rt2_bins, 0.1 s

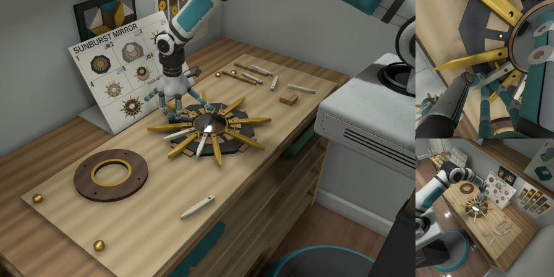R 670 161 52, 0 -1 -100, -49 87 -1, 15, tips 0 -12 148, 113 -37 129, 10 14 148, -9 14 149, -113 -37 129. Base. Camera -102 817 743, 54 -57 -62, -72 -69 1

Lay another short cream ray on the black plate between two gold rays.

0 128 128 126 128 128 128 255 128 128 128 128 128 128 128 128 128 128 128 128 128 128 128 128 128 128
